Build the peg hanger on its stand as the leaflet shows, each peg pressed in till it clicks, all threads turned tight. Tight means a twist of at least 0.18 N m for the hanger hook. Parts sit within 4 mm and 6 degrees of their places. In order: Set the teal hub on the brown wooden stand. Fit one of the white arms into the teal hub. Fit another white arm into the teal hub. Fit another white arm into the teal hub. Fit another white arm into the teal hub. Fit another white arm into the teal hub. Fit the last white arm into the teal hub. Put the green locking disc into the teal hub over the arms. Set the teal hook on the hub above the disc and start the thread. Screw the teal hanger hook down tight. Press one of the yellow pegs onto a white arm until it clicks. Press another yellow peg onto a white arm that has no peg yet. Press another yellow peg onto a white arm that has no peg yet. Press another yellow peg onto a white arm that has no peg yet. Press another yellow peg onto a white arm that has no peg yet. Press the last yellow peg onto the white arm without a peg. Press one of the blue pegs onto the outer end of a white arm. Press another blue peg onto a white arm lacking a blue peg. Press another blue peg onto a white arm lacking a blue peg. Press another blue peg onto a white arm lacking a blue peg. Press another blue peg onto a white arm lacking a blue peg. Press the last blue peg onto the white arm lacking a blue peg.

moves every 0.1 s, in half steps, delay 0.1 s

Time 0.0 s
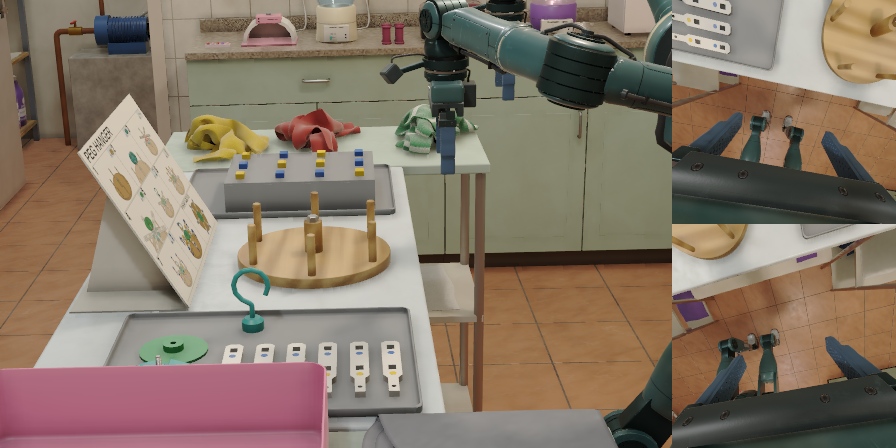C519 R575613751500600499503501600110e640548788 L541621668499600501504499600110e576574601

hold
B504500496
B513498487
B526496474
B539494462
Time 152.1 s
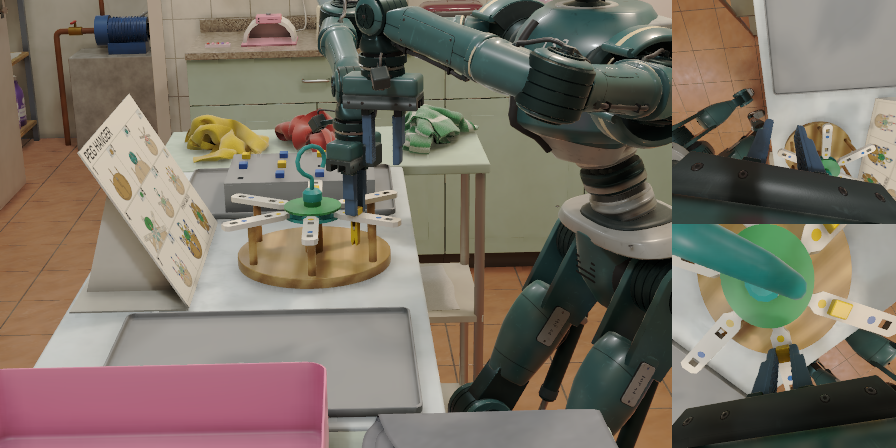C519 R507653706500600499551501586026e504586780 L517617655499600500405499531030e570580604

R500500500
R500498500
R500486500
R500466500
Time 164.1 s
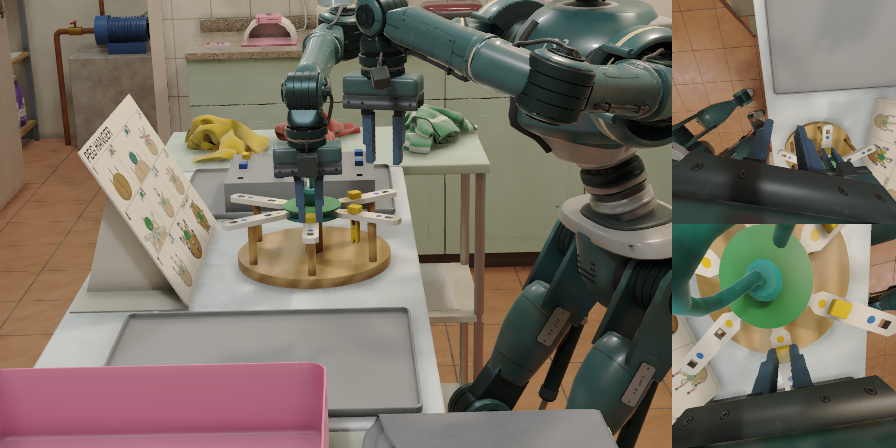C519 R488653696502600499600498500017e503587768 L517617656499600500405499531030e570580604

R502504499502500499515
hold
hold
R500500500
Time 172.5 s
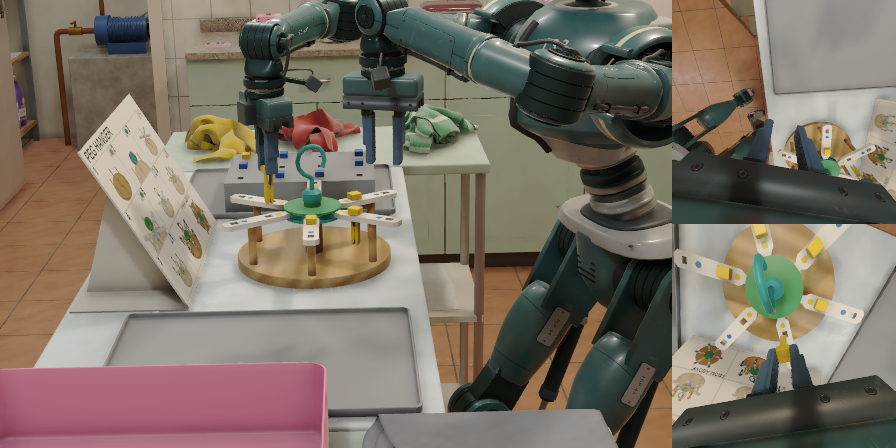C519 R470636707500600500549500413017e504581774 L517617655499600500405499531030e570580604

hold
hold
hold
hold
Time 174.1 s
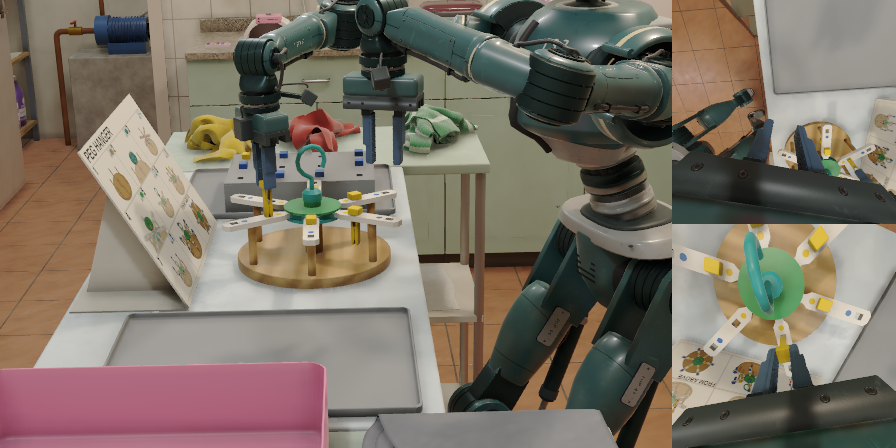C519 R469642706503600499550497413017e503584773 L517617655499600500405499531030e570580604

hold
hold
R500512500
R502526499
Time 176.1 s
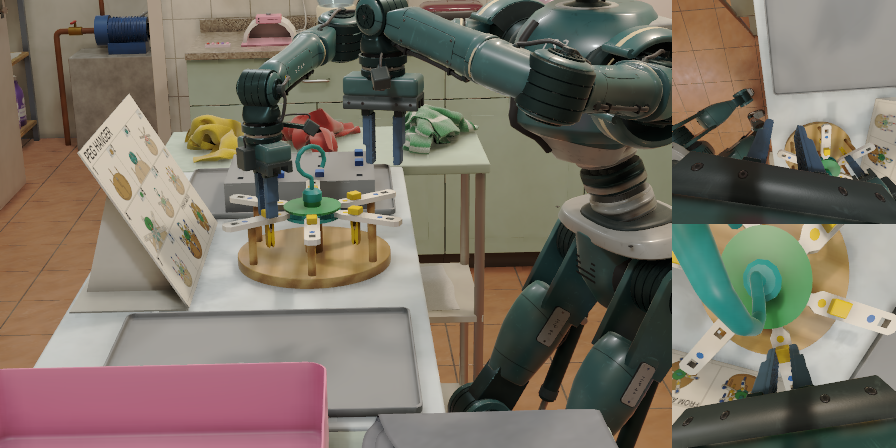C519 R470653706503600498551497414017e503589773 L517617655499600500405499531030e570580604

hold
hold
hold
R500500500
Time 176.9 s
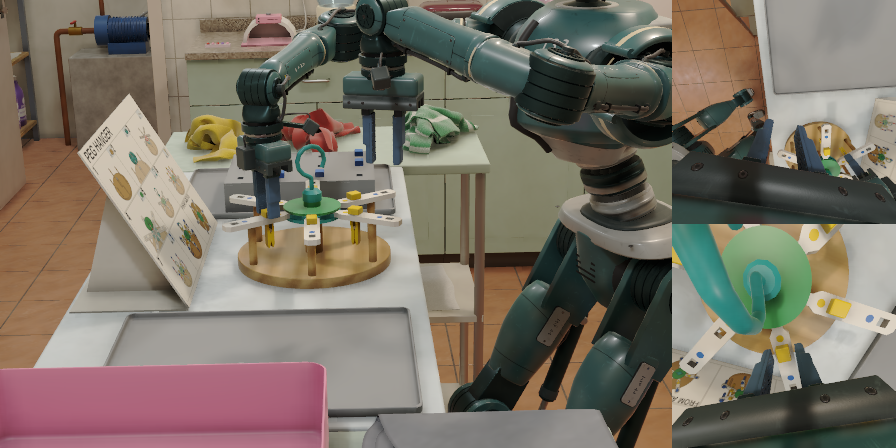C519 R470653706503600498551497414032e503589773 L517617655499600500405499531030e570580604

R501500502
R500488500
R498470501
R497450511500498500500
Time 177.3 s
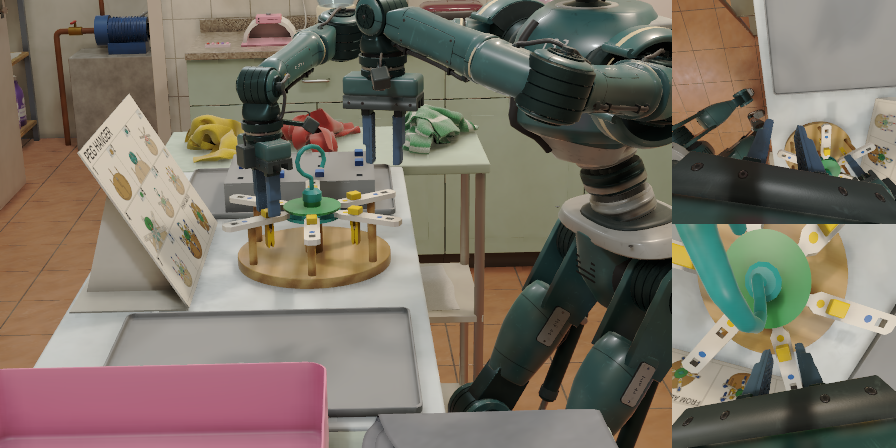C519 R470650706503600499551497414032e503588773 L517617655499600500405499531030e570580604

R496440528500494500500
R492456556500488500500
R488480584500482500500
R482502609500474500500
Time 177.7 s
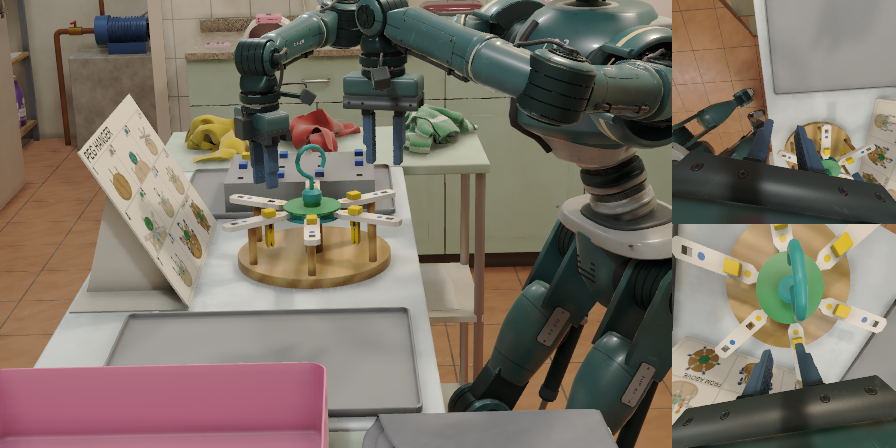C519 R468642718503600498558497418032e504584783 L517617655499600500405499531030e570580604

R479510625500470500500
R481514631500470500500
R481516631500470500500e535508589
R481516631502470499500e539504579
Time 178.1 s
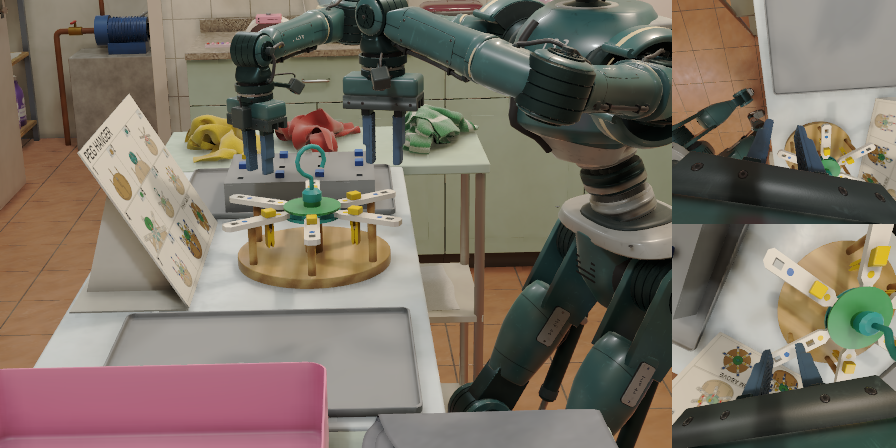C519 R464644745502600498575497433032e510586804 L517617656499600500405499531030e570580604

R480514629502470499500
R478514630500468500500
R479516632500468500500
R481514631501470502500
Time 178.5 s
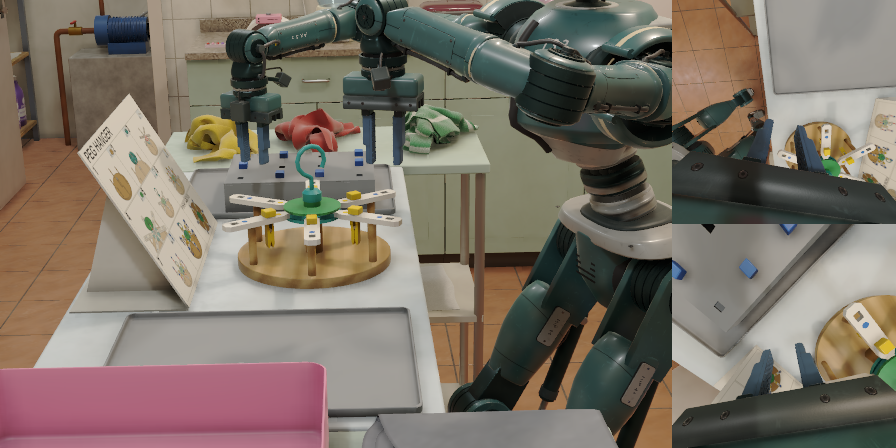C519 R459647774502600499588498452032e519589818 L517617655499600500405499531030e570580604

R480514629501470502500
R481516631502468499500
R481516631502468499500
R478514630500468500500
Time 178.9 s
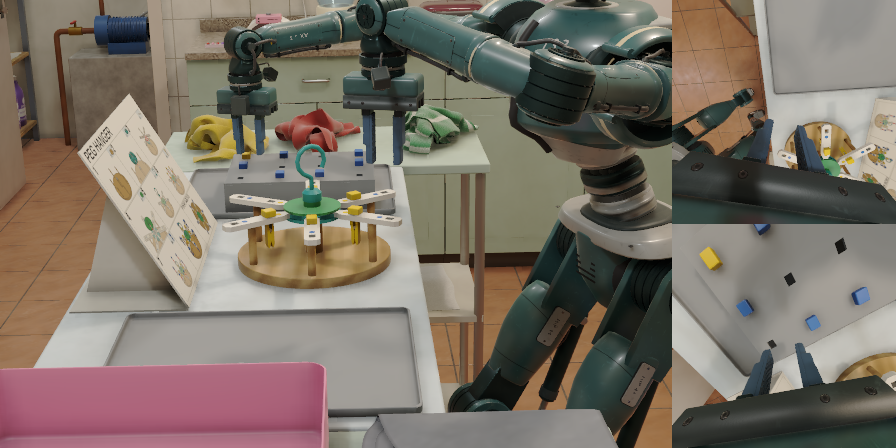C519 R455651802501600499596499474032e525592825 L517617655499600500405499531030e570580604

R479514627501470502500
R481512616501472502500e500502500
R485510603500476500500e490502492
R488506570502482499500e487502487
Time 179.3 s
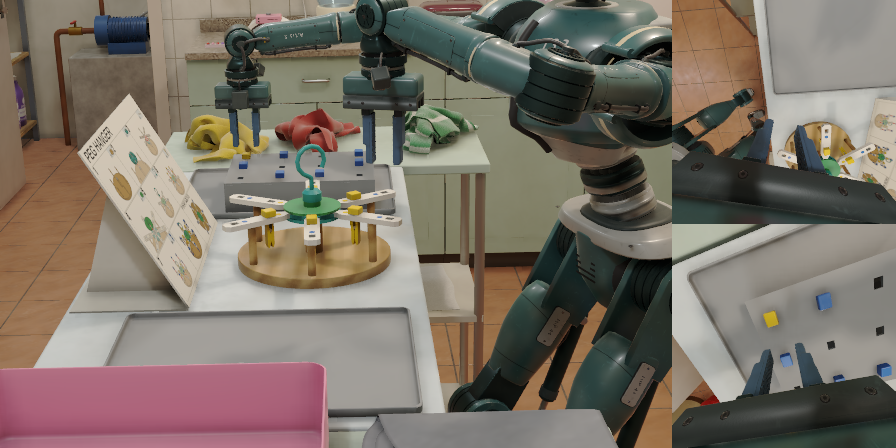C519 R451653827500600499600500493032e526593826 L517617656499600500405499531030e570580604

R493506542503488501500e490504492
R494502518e495500496
hold
hold
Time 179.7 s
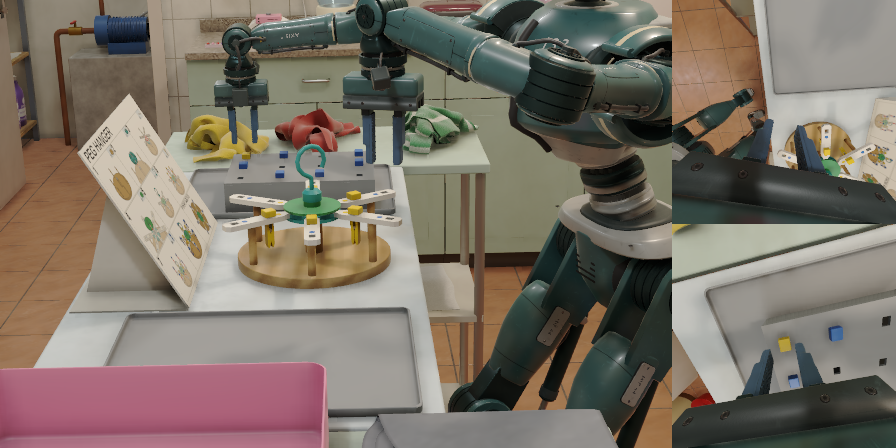C519 R450654833500600500600500499032e524593824 L517617656499600500405499531030e570580604

hold
hold
R502508499
R502518499
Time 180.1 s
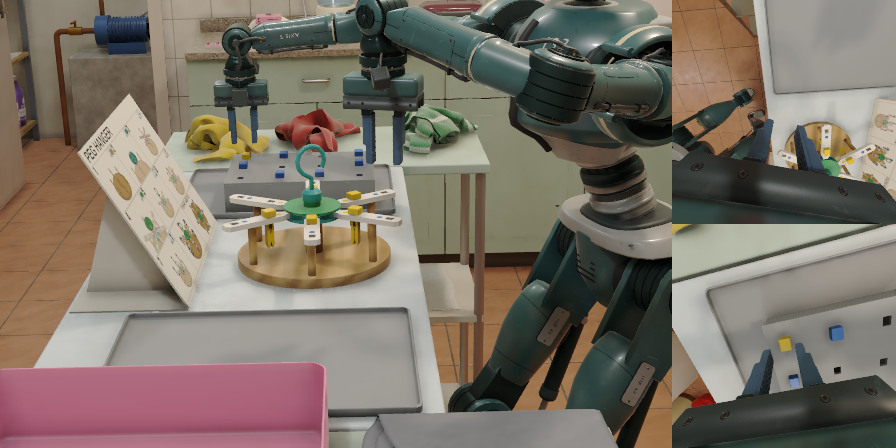C519 R450655833500600500600500499032e524593825 L517617655499600500405499531030e570580604

R502528499
R502532499
R502528499
R502520499
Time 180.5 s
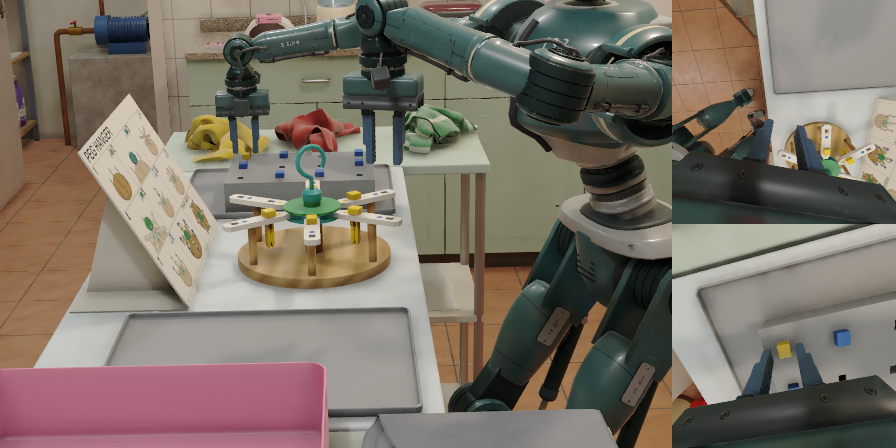C519 R451661833500600500600500498032e524595824 L517617655499600500405499531030e570580604

R500510500
R500504500500500500468
hold
hold
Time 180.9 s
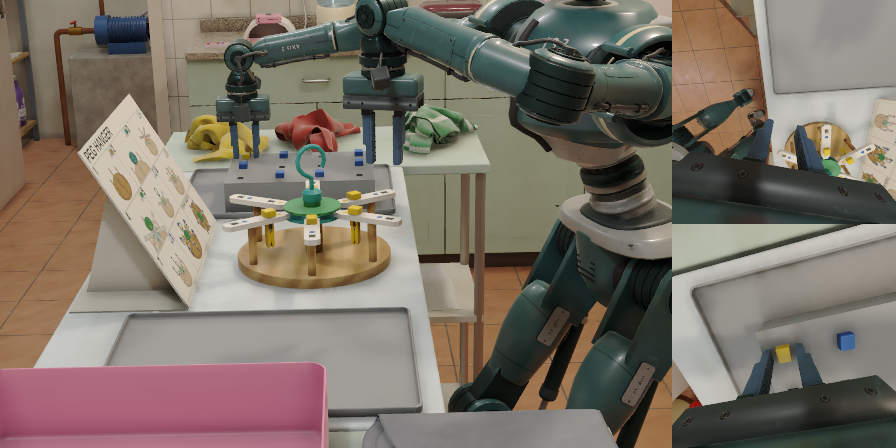C519 R451662833500600500600500498022e524596824 L517617655499600500405499531030e570580604

hold
hold
hold
R500496500
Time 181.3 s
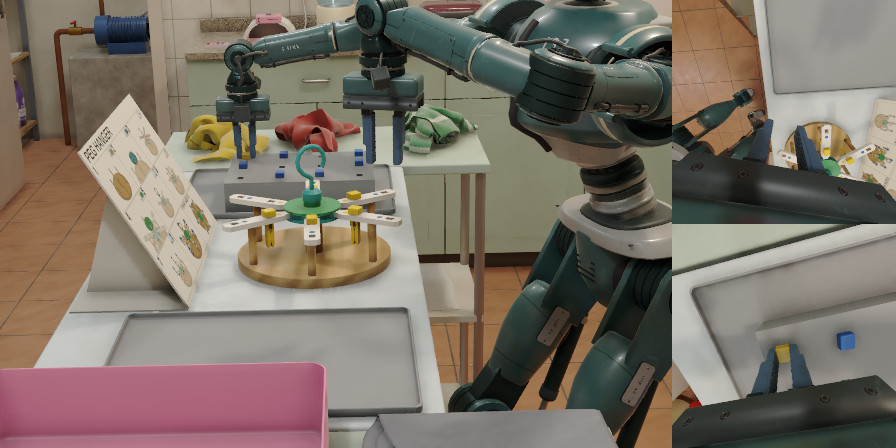C519 R451662833500600500600500499017e524596824 L517617655499600500405499531030e570580604

R500484500
R500468500
R498442501
R499420498500502500500
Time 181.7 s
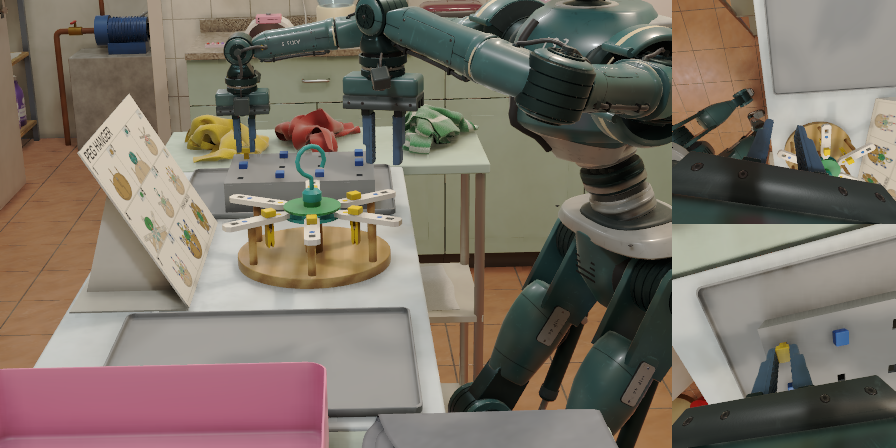C519 R450655833500600500600500499017e525593825 L517617656499600500405499531030e570580604

R503420489500508500500
R505438474500516500500
R510464443500532500500
R516482414500548500500
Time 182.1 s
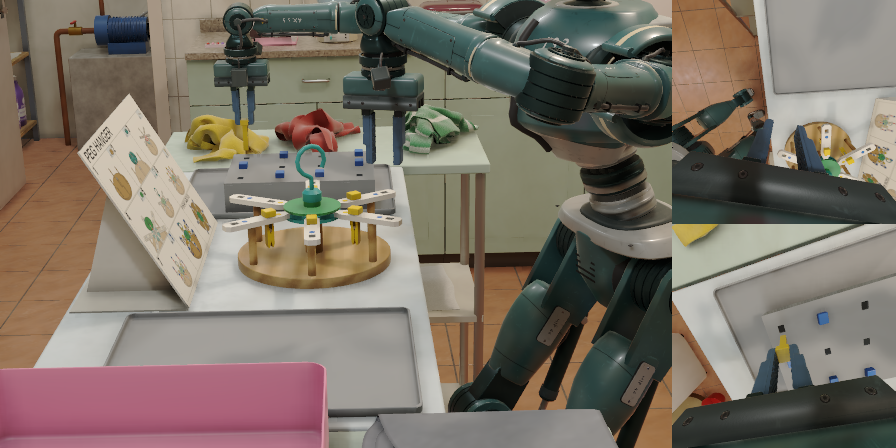C519 R452642826500600500599500485017e527589827 L517617656499600500405499531030e570580604

R521488392500562500500
R523488376498570501500e502490499
R524490369498574501500e491484489
R524488366498576501500e481490481
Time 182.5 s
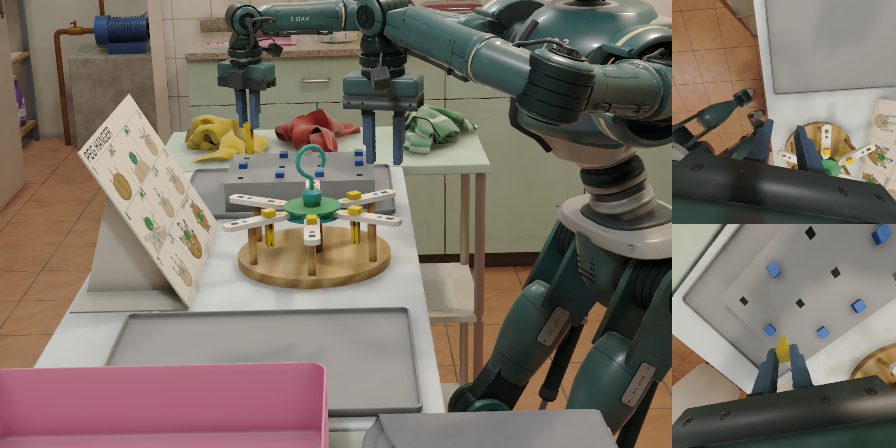C519 R456639801500600500580500440017e527588826 L517617655499600500405499531030e570580604

R525488368498576501500e475490473
R526490370500574500500e469486465
R524488369501576502500
R524488366499576503500
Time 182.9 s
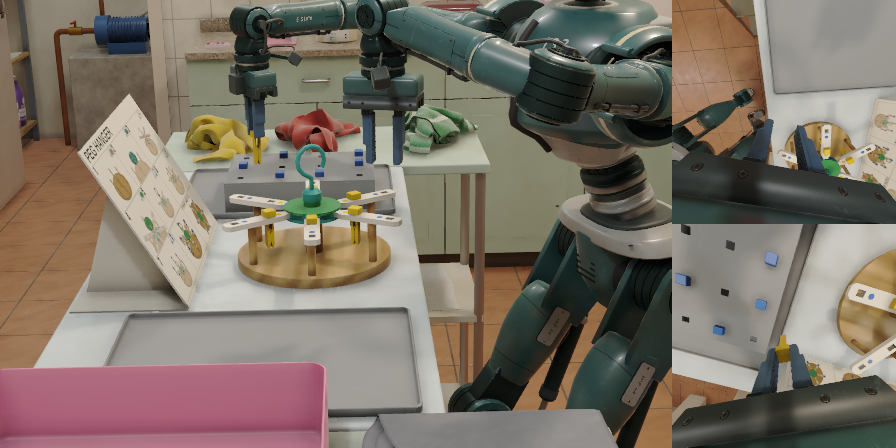C519 R462636772500600501536501407017e520585819 L517617656499600500405499531030e570580604

R524488369498574501500
R525490371498576501500
R524490373498574501500e463480427
R523490379498570501500e468476424
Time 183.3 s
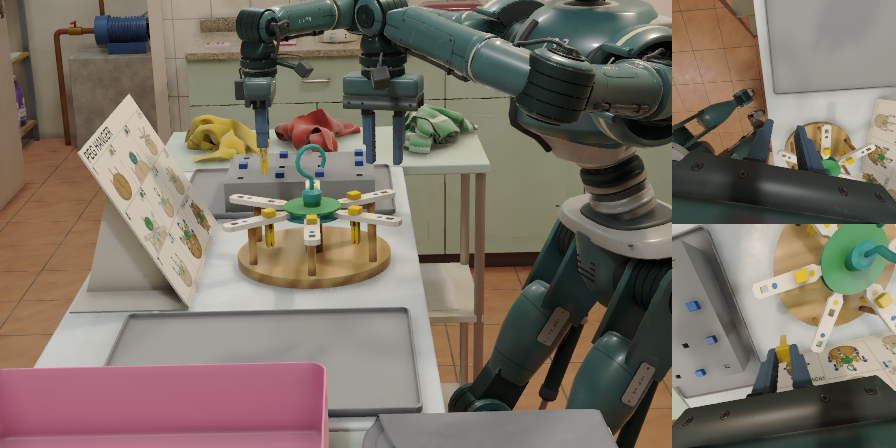C519 R467634744500600500482500402017e511581804 L517617655499600500405499531030e570580604

R518496403498558501500
R513506429499542503500
R507518458498524501500
R503524482500510500500
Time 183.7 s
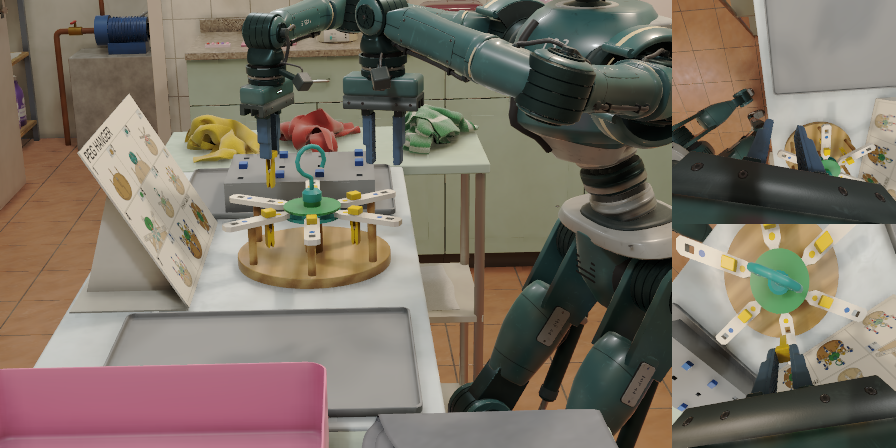C519 R470635728500600500452500412017e507580793 L517617655499600500405499531030e570580604

R501518497500504500500
R500506500
hold
hold
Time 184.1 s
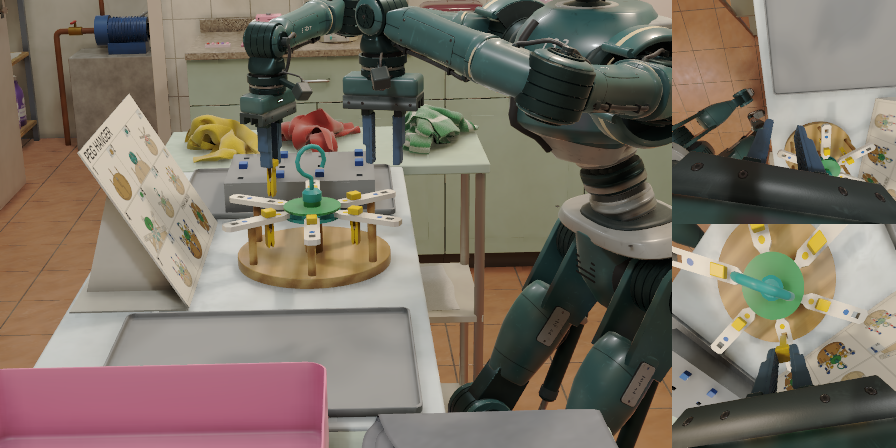C519 R470637728500600500450500413017e507581793 L517617655499600500405499531030e570580604

R497504502496498498500
R495508503493498497500
R497514502495500496500
R498516501
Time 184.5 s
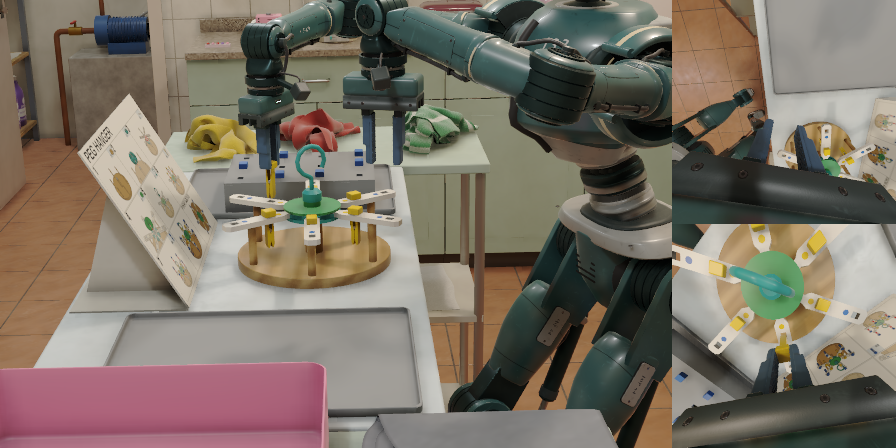C519 R470639728502600497451498413017e507582794 L517617656499600500405499531030e570580604

R500516500
R500514500
R500508500
hold
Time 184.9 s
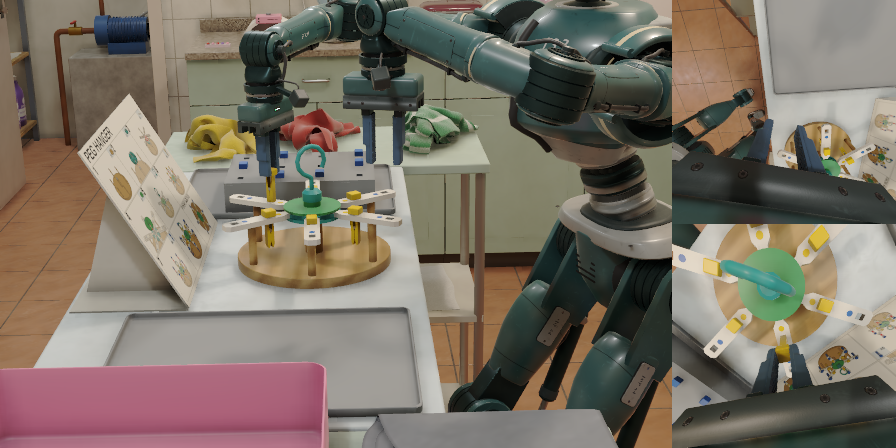C519 R470642728502600497451499413017e507583794 L517617655499600500405499531030e570580604

hold
R500512500
R500526500
R500542500500498500500
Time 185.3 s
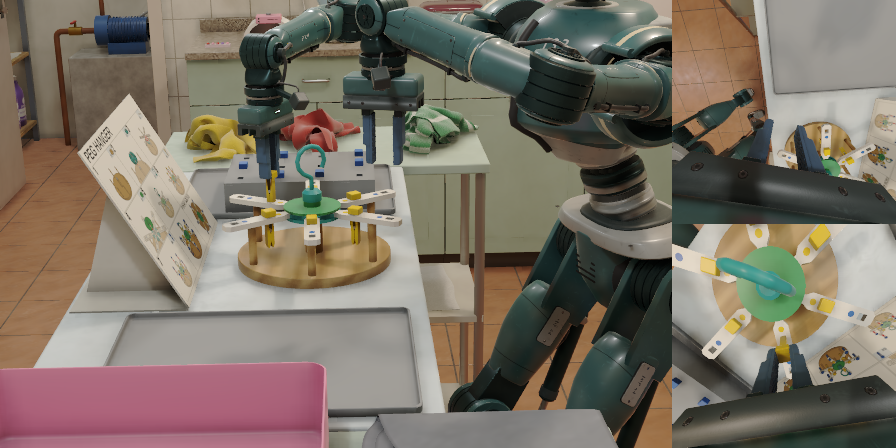C519 R470644728502600497451499413017e507584793 L517617655499600500405499531030e570580604

R501550497
R502548499
R500538500498500501500
R500528500
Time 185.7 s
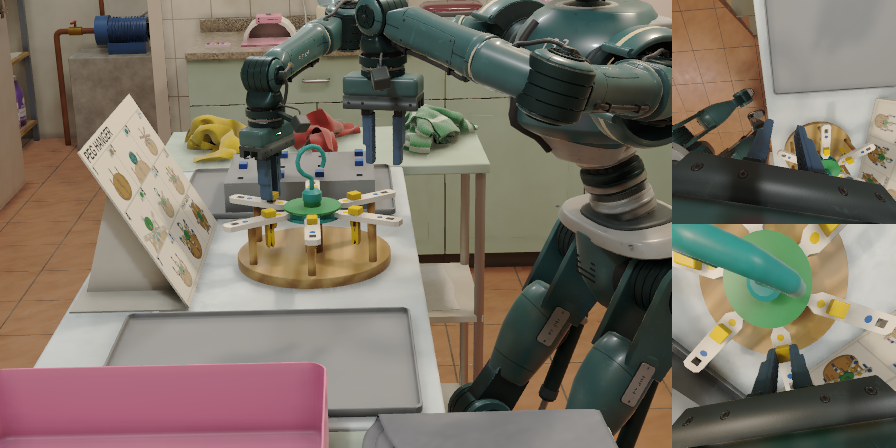C519 R470653728502600497451498413017e506588793 L517617655499600500405499531030e570580604

R500528500
hold
hold
R500522500
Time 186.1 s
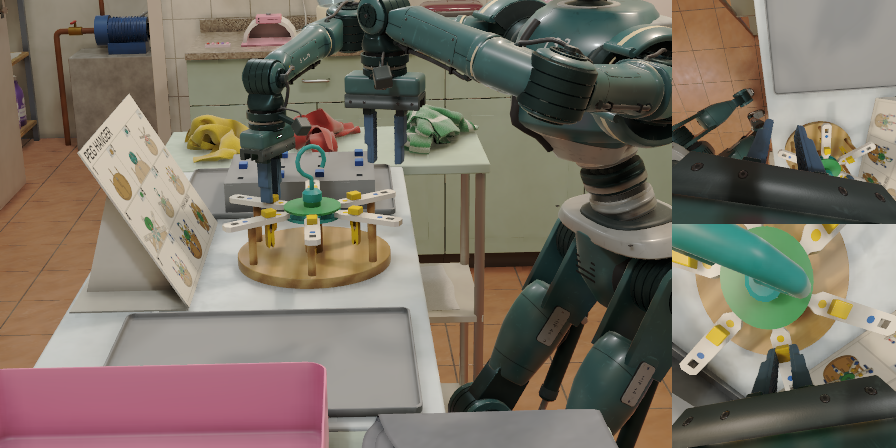C519 R470653728501600497451498413017e506589793 L517617656499600500405499531030e570580604

R500516500
R500510500
R500504500
R500500500
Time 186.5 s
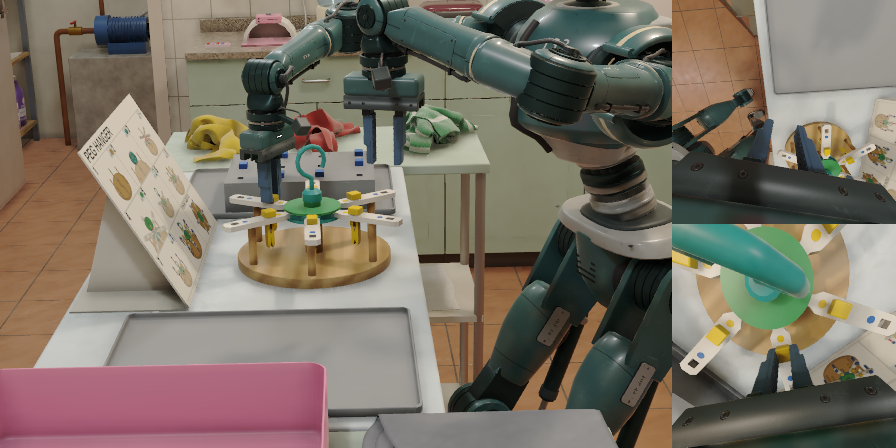C519 R470653728502600497451498413017e506589793 L517617655499600500405499531030e570580604

R500498500
R500494500
R500492500
R500492500
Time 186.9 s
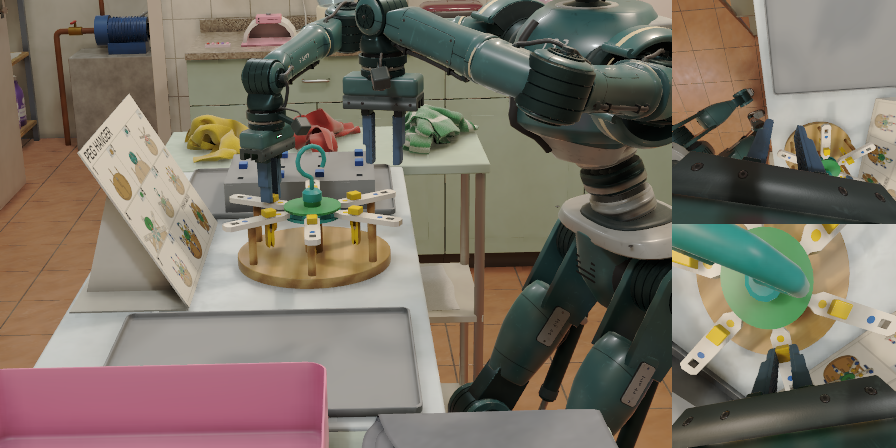C519 R470653728501600497451498413017e506588794 L517617655499600500405499531030e570580604

hold
hold
hold
R500502500
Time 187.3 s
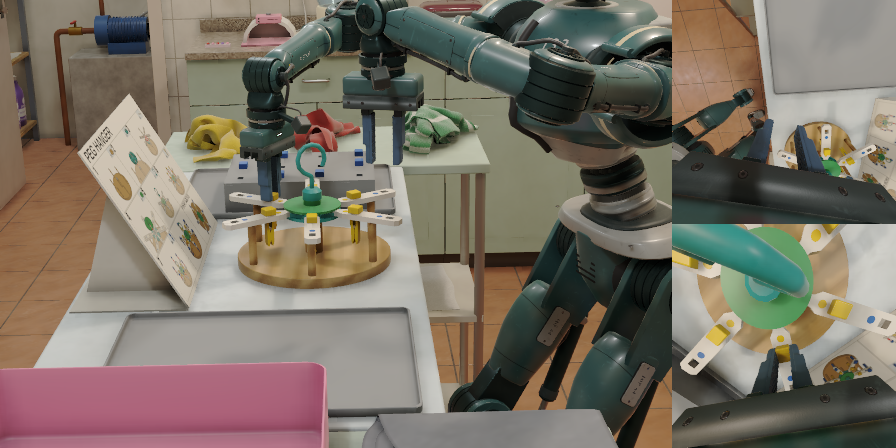C519 R470653728501600497451498413017e506588794 L517617655499600500405499531030e570580604

R500506500499500498515
hold
hold
hold
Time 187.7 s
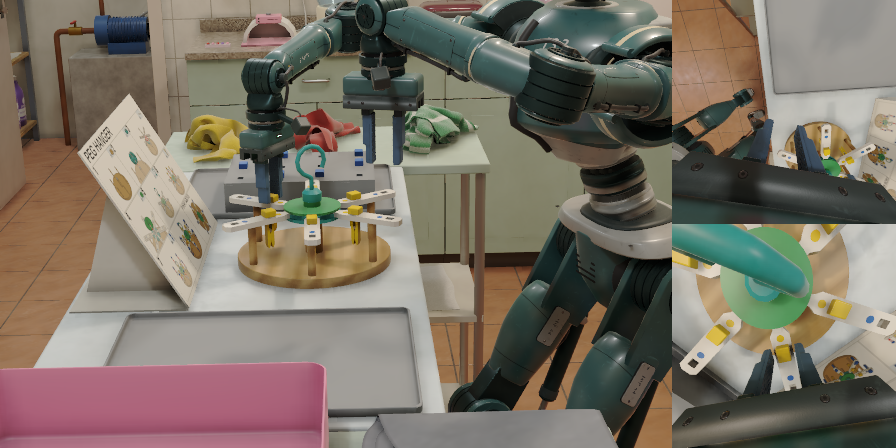C519 R469653728502600497451498413032e506589794 L517617655499600500405499531030e570580604

R502498499 L498502501500498500470
R500486500 L495504508504492500500
R501474502500502500500 L490510515510484497500
R503464512500506500500 L480520529517466494500
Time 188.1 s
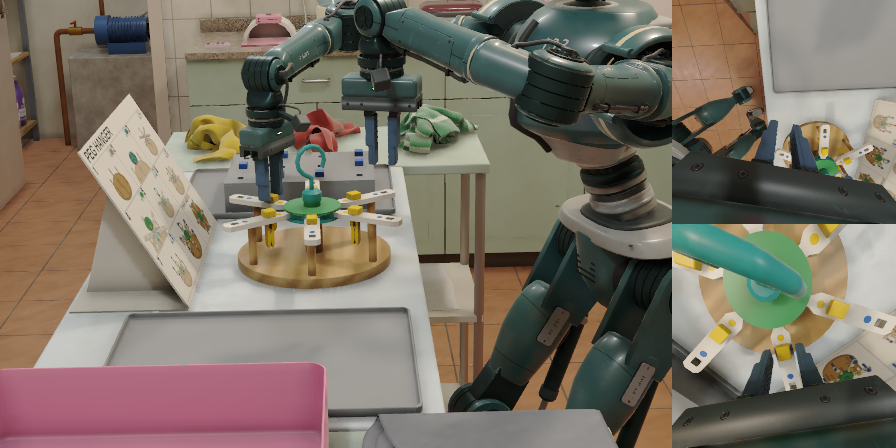C519 R470650728502600496451498413032e506587794 L516618657500600504403499525010e569581604

R509464527502512499500 L470530544524450490500
R517480555502526499500e522486552 L463536555527438483500
R525502583502538499500e534494575 L458538563532432479500
R532514607502548499500e547506593 L458540565533430473500
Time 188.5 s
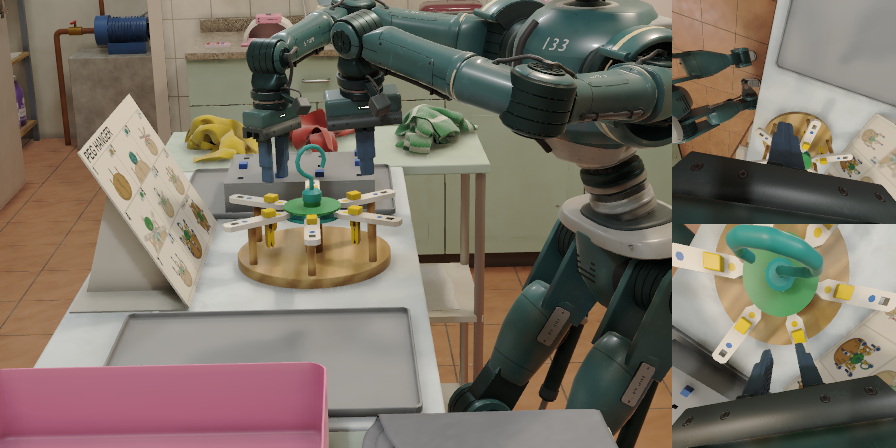C519 R473646739502600497436499423032e511585804 L508625668506597525402510482000e563587608

R537518620503554501500e561512601 L458540565533430469500
R539518623503556501500e572514599 L457540564529432464500
R540518625502558499500 L455538565529434459500
R540518625502558499500 L455538565529438455500
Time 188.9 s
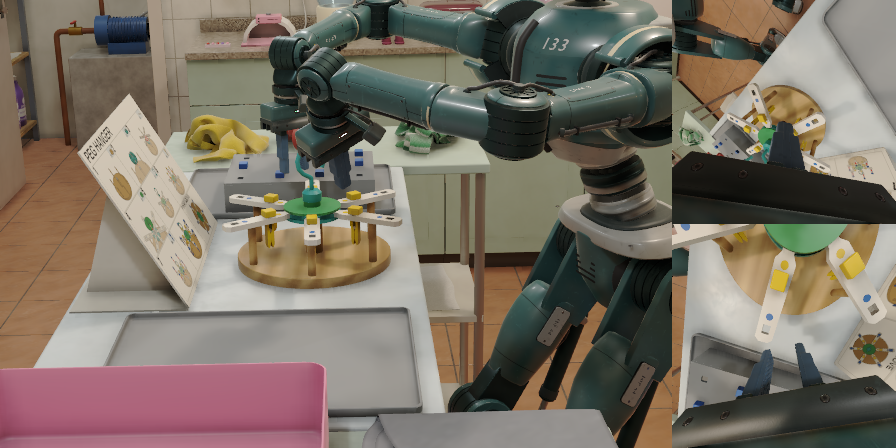C519 R481650765501600498410500456032e526588826 L499634682512585551429543444000e557596615

R538518622503556501500 L457538561527442451500
R534514610503550501500 L461532556525448452500
R528512593502544499500 L466526548521458457500
R520510565502530499500 L476520533514470468500
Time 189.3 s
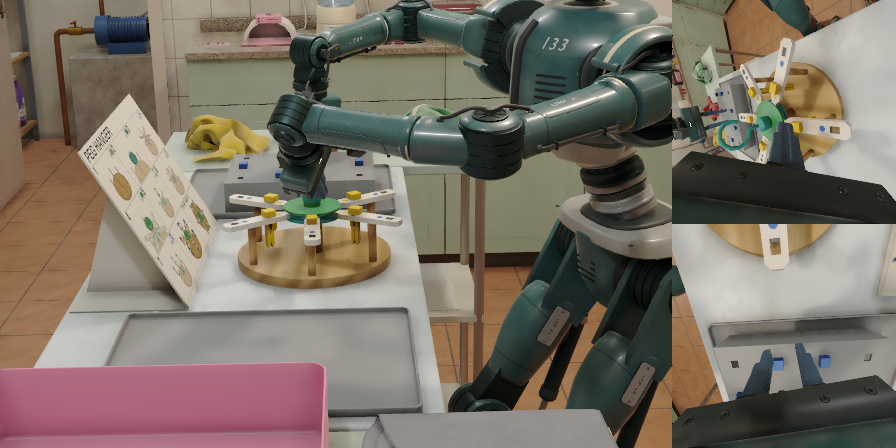C519 R489653789500600499400500492032e545594839 L491641694516569571474572436000e551605625

R513506541502518499500 L484512519508482481500
R507502519502508499500 L492506507504492491500
hold
L500500500
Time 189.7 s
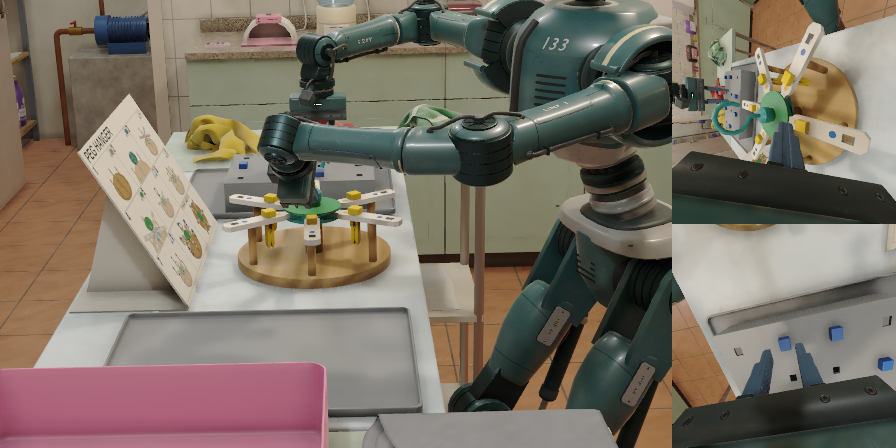C519 R491654795500600500400500501032e549595841 L489643697517564575487577437000e550607628

L500500500
hold
hold
R499510498 L500506500
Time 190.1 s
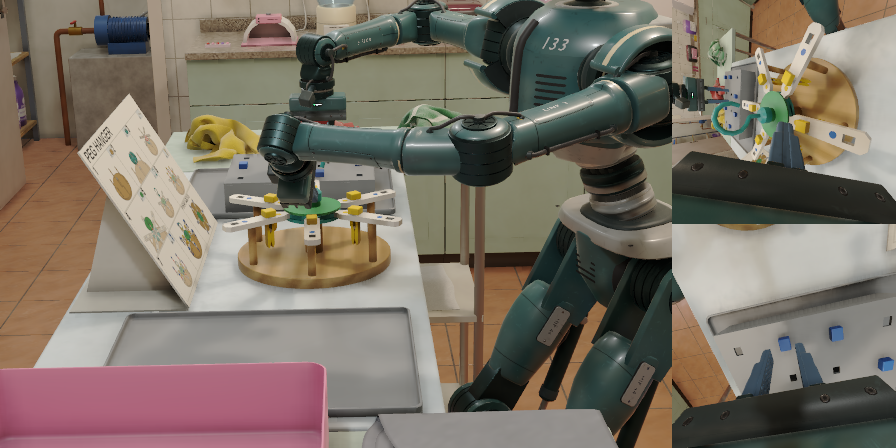C519 R491654795500600500400500501032e549595841 L488643697517564575487576437000e550607628

R497520499500502500500 L499514503
R498528501 L499520505500498500500
R498532501 L499522505
R500528500 L500520504
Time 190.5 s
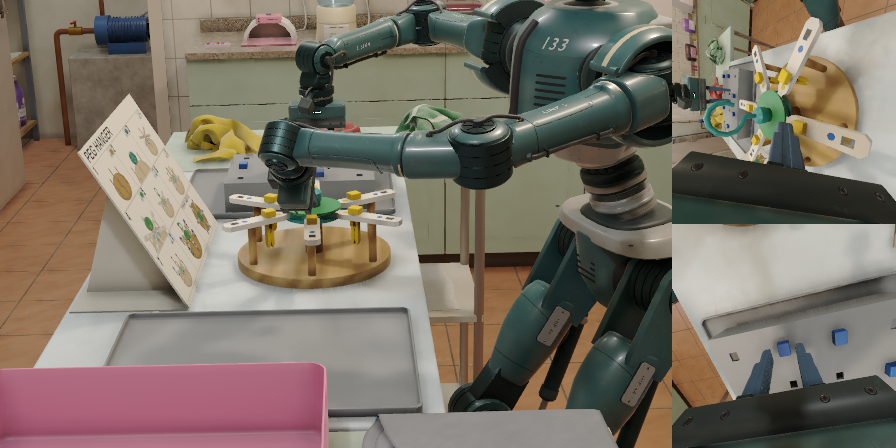C519 R490660795500600500400500502032e548595841 L488646698516565575487576437000e550609629

R499522498 L499516503
L499510503
R500504500500500500468
hold
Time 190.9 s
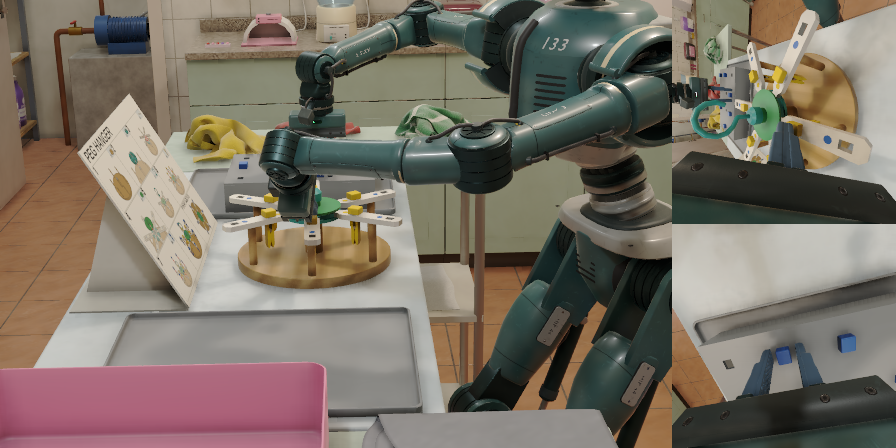C519 R490662795500600500400500502029e547595841 L488649698516565575487576437000e550610630

hold
hold
hold
hold
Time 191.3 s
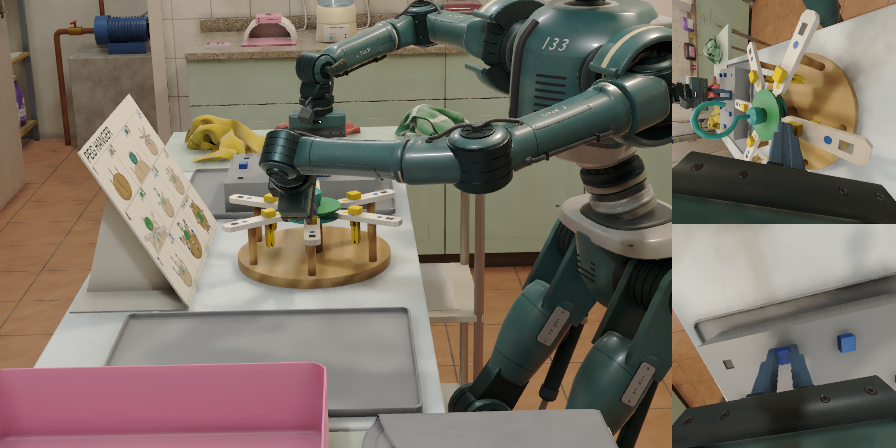C519 R490662795500600500400500502017e547595841 L488649698516565575487576437000e550610630

R500498500
R500484500
R500466500
R500438500
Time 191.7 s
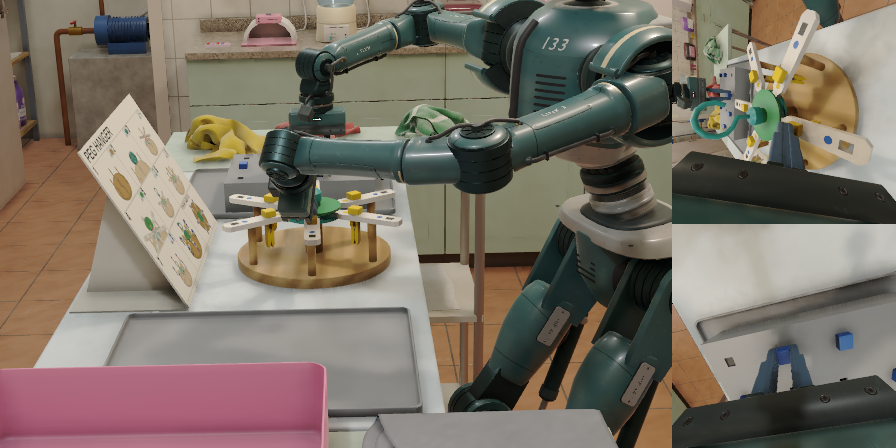C519 R490659795500600500400500502017e548595841 L488649698516564575487576437000e550610630

R499414498
R500406484
R497414464
R494438429
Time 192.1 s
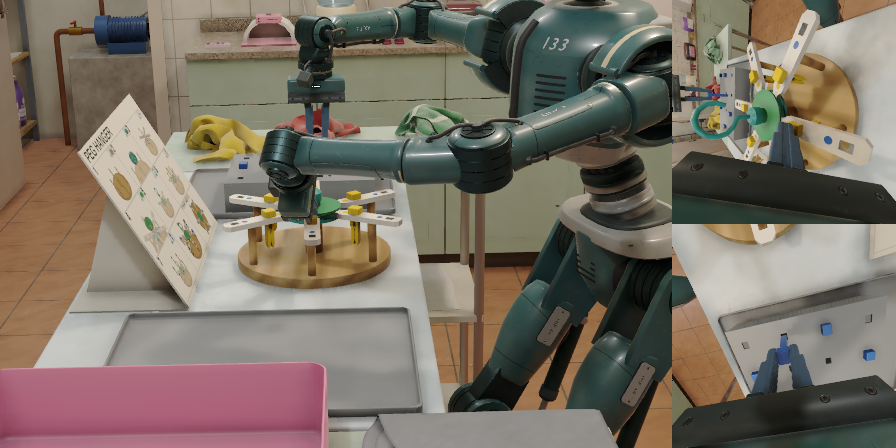C519 R490640791500600500400500501017e546593840 L488649698516565575487576437000e550610630

R495462398500498500500e433466459
R496476377e419460444
R495482375e421460435
R497494390498498501500
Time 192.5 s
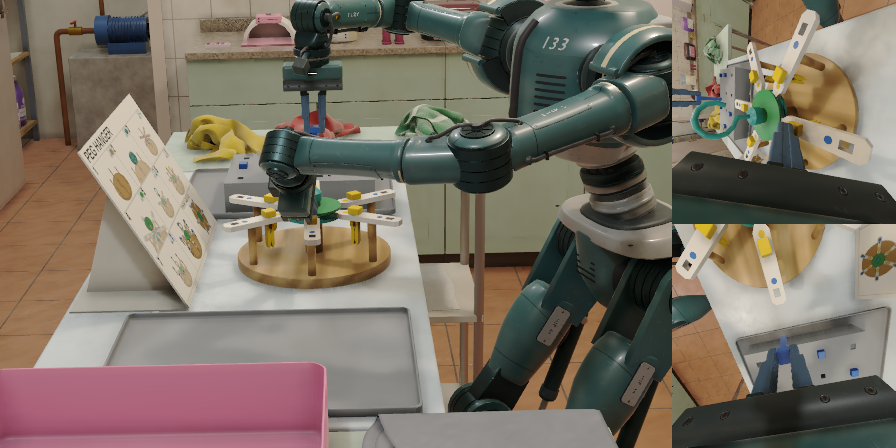C519 R489634766500600500400500500017e529585829 L488649698516565575487576437000e550610630

R497504418
R498516450
R499524479
R500518496
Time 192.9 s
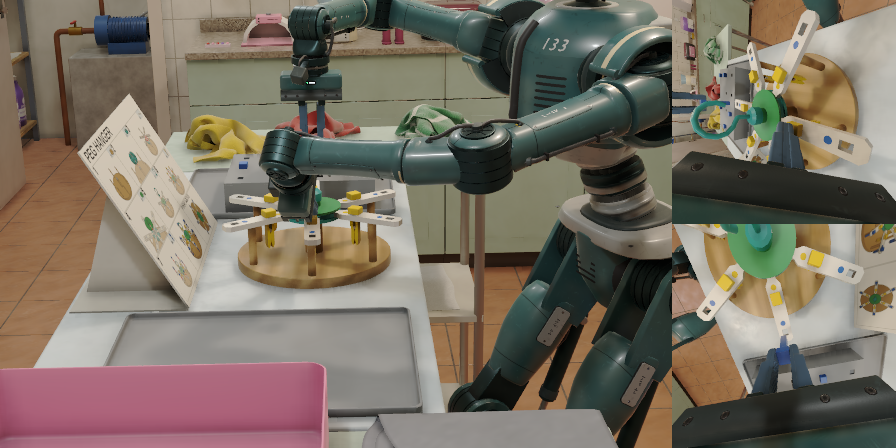C519 R488636754500600500400500500017e522583821 L488649698516564575487576437000e550610630

R500508500
hold
hold
R497506502501498497500
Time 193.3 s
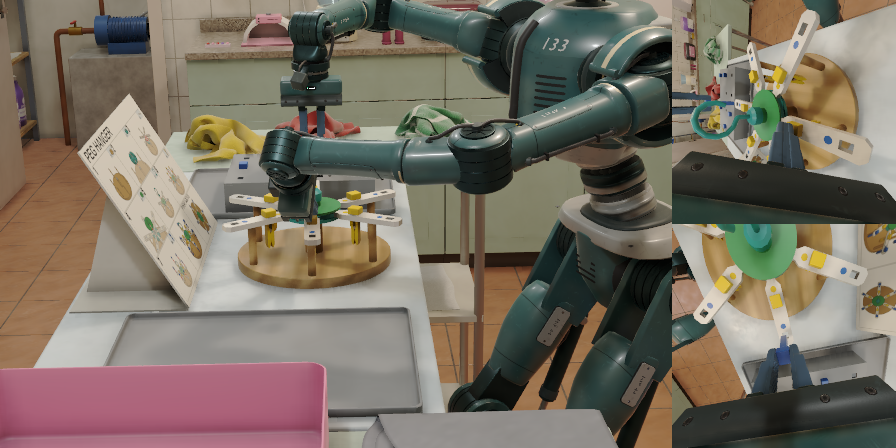C519 R488637754500600500400500500017e522584821 L488649698516565575487576437000e550610630

R494512501
R496516500499498498500
R498516501
R498516501
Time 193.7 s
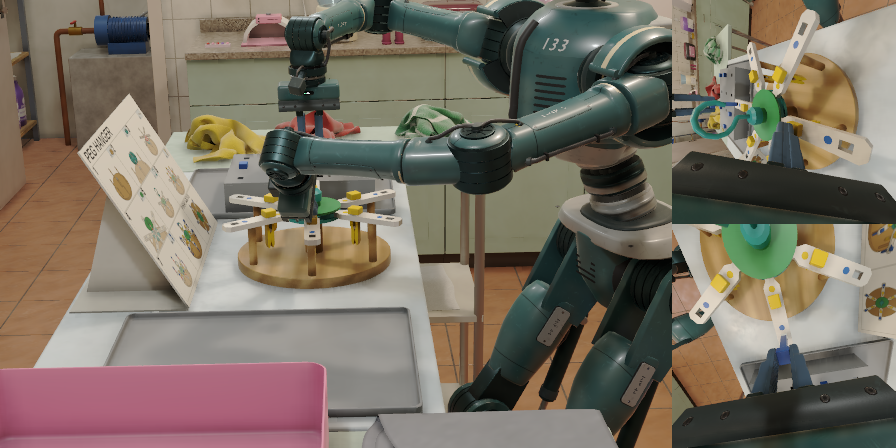C519 R488640754501600499400501498017e522585821 L488649698516565575487576437000e550610630

R500514500
hold
hold
hold
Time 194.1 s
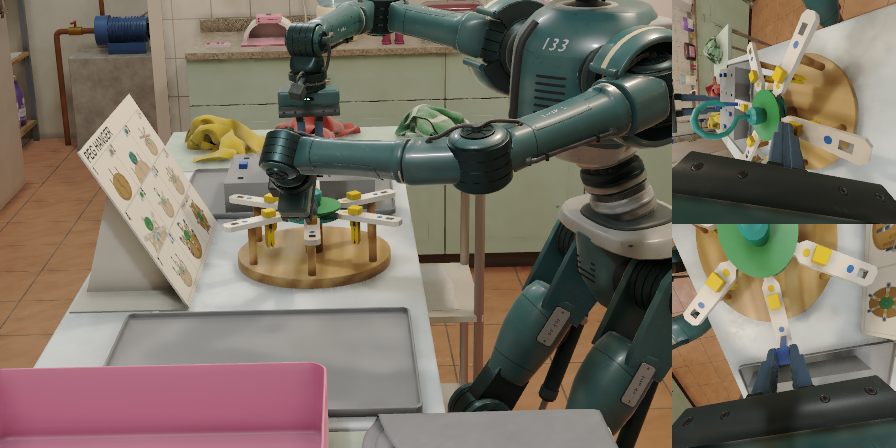C519 R488642754501600499400501498017e522585821 L488649698516564575487576437000e550610630

R502510499 L500504500
R504524500500502500500 L500508500
R507540500500504500500 L500508500
R509550499500506500500
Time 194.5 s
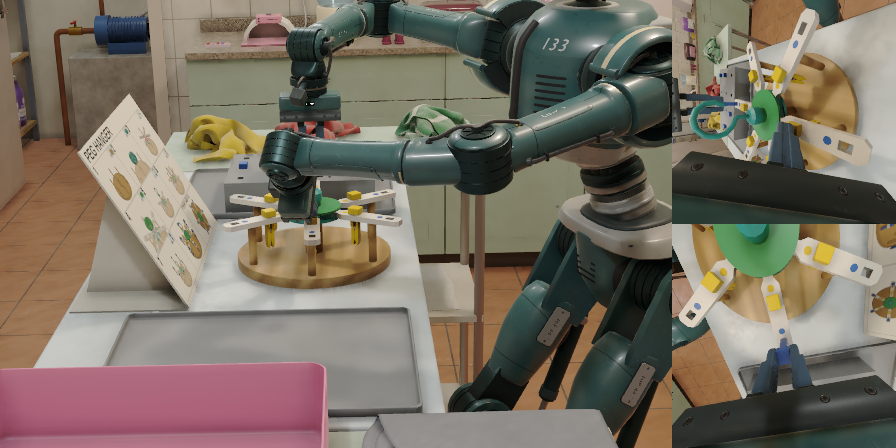C519 R488647754501600499400501500017e522587821 L488649698516564575487577437000e550610630

R507548500
R504540500501502497500
R502530499
R502524499
